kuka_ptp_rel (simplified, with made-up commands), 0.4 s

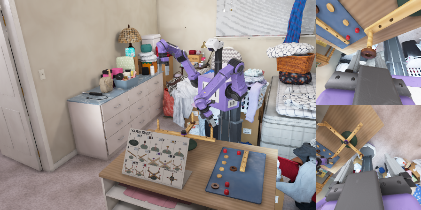R joints 153 9 43 54 28 -139 83, 496 -132 1338, 0 0 -100, 0 -100 0, 94. L joints 156 17 6 113 3 -88 29, 373 283 1017, -44 9 -89, -21 -98 0, 45. Torso joints 752. Base. Camera 1498 1486 1770, -47 -81 -34, -85 52 -6

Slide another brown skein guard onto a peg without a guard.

R: PTP_REL {A1 0.19, A2 0.06, A3 0.03, A4 0.24, A5 -0.03, A6 0.09, A7 0.04}
L: PTP_REL {A1 -1.25, A2 0.05, A3 -0.10, A4 0.61, A5 -1.44, A6 2.42, A7 -0.53}
L: GRIP(32.0)
